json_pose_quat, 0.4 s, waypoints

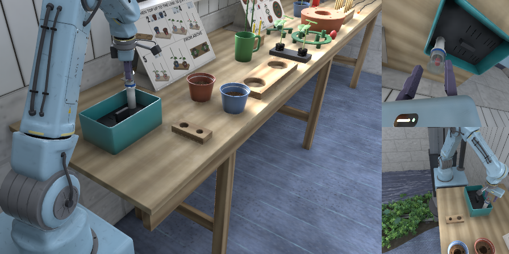R 512 210 168, 0 0 -100, -76 -65 -1, 47. Base. Camera -174 -524 626, 68 49 -55, 59 -81 1
{"arm": {"position": [0.512, 0.210, 0.168], "rotation": [0.003, -0.907, 0.420, 0.000], "gripper": 0.047}, "base": [0.000, 0.000, 0.000]}

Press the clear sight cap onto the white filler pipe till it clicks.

{"arm": {"position": [0.509, 0.208, 0.182]}}
